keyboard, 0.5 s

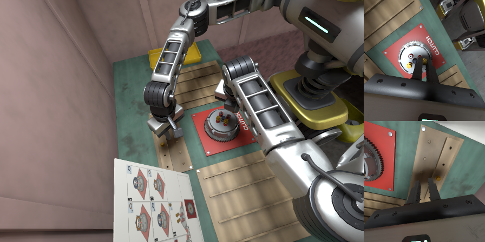R -87 523 289, 1 100 0, -72 1 -69, 21. L 135 470 347, 15 96 22, 85 -1 -53, 11. Base. Camera 599, -8 84 54, 100 9 0

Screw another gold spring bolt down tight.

R> a38 f26 s12 q1 L> a8 f15 w5 x11
